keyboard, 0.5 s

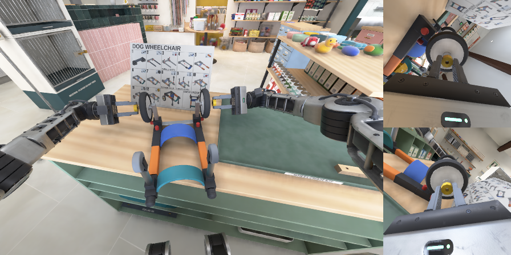R 99 294 459, -99 0 -12, -8 -79 61, 26. L -223 295 422, 99 0 11, -6 -83 56, 26. Base. Head -7 43. Camera 406, 0 69 73, 100 0 0

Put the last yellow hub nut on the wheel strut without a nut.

R> a9 r1 s2 i17 j2 x10 L> d3 k2 l1 x10
